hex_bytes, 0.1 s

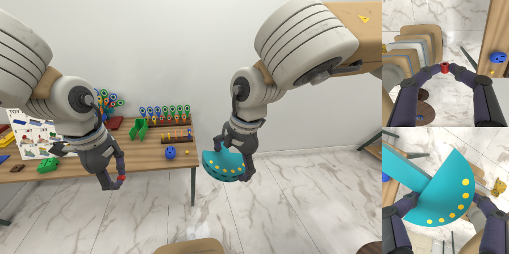R 110 325 209, -1 100 1, 53 1 -85, 80, tips 0 -49 146, 0 48 146. L -193 327 171, 0 100 0, -13 0 99, 10, tips 0 13 146, 0 -14 146. Base. Head -7 41. Camera 1408, 0 66 75, 100 0 0

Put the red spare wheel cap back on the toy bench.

7F37F28028008008007B380080080080080080081380A806800800800FFF8008008008008008008788B7849800800
